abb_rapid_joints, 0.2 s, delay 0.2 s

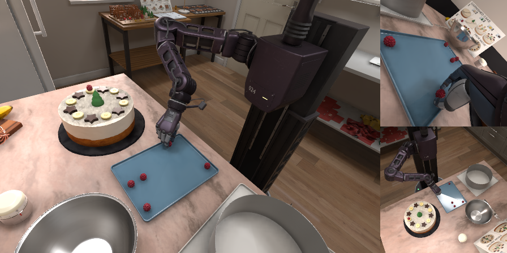R joints 97 43 -114 126 43 -52 72, 454 -50 20, 3 2 -100, 86 51 4, 11, tips 13 22 105, 13 55 106, 5 36 62, -8 33 55, -18 33 50. Torso joints 613. Base. Camera 705 366 527, -47 -59 -66, -83 54 11
MoveAbsJ [96.7,43.1,-114.0,125.9,43.2,-52.2,71.7], vmax, fine, tool0;
g_MoveTo 11.1;
Set_thumb [12.5,22.0,104.5];
Set_index [12.8,55.1,105.8];
Set_middle [5.5,36.2,62.0];
Set_ring [-8.2,33.4,55.5];
Set_little [-17.6,32.7,49.7];
Set_torso [613.3];
Set_base [0.0,0.0,0.0];

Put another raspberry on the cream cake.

g_MoveTo 5.5;
Set_thumb [12.6,24.4,104.3];
Set_index [13.2,48.1,105.8];
Set_middle [5.4,36.2,62.1];
Set_ring [-8.2,33.4,55.6];
Set_little [-17.6,32.7,49.0];
Set_base [-0.1,0.0,0.0];
